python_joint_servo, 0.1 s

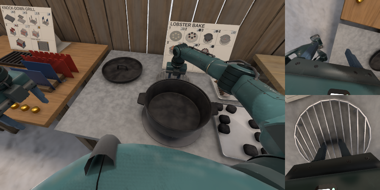R joints 67 32 -70 44 69 -78 36, 612 -350 15, 6 -4 -100, -42 -91 1, 40. L joints 86 64 -77 119 -87 98 -61, 391 267 207, 0 -1 -100, 90 -44 1, 88. Torso joints 320. Base. Camera 105 -19 525, 64 -16 -75, -25 -97 0
right.servo_j([1.176, 0.552, -1.227, 0.762, 1.199, -1.364, 0.620])
right.gripper.move(0.040)
left.servo_j([1.502, 1.118, -1.351, 2.074, -1.520, 1.716, -1.065])
left.gripper.move(0.088)
torso.move(0.320)
base.move(0.000, 0.000, 0.000)

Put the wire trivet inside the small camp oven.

right.servo_j([1.197, 0.577, -1.219, 0.812, 1.199, -1.405, 0.640])
right.gripper.move(0.030)
left.servo_j([1.502, 1.119, -1.351, 2.075, -1.520, 1.715, -1.065])
